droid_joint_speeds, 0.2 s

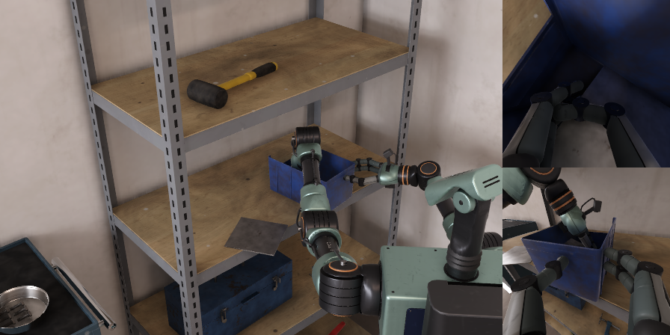R joints 65 -21 36 65 -60 18, 719 199 101, 27 95 -14, 96 -27 0, 52, tips 0 -35 146, 12 34 146, -12 34 146. L joints 72 10 44 4 -90 76, 779 350 30, 44 6 -90, -8 -99 -10, 0, tips 0 -26 105, 12 -12 148, -12 -6 144. Torso joints 597. Camera -1004 289 1153, 85 11 -52, 11 -99 -3

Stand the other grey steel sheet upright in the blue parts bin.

[0.01, 0.00, 0.00, 0.00, -0.02, 0.01, 0.59, 0.000, -0.003, -0.006, 0.000, 0.000, 0.000, 0.000, 0.000, 0.000, -0.04, -0.03, 0.18, -0.06, -0.09, 0.06, 1.00, 0.000, 0.000, 0.000, 0.000, 0.000, 0.000, 0.000, 0.037, -0.018, 0.000]
